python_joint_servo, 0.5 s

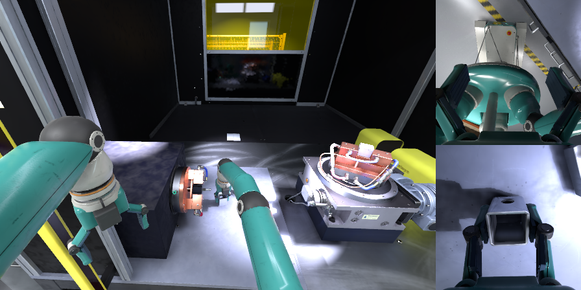R joints 30 61 36 -17 64 3, 614 -537 30, 15 -6 -99, -49 -87 -2, 43. L joints -45 39 55 -14 100 44, 435 -64 372, 0 0 -100, 0 -100 0, 96. Torso joints 502. Camera 129 -62 725, 64 -59 -49, -68 -74 0
right.servo_j([0.523, 1.071, 0.622, -0.303, 1.122, 0.050])
right.gripper.move(0.043)
left.servo_j([-0.781, 0.686, 0.952, -0.250, 1.749, 0.767])
left.gripper.move(0.096)
torso.move(0.502)

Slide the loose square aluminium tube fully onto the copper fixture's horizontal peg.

right.servo_j([0.623, 0.826, 1.016, 0.108, 0.830, -0.308])
right.gripper.move(0.033)
left.servo_j([-0.781, 0.685, 0.953, -0.250, 1.749, 0.767])
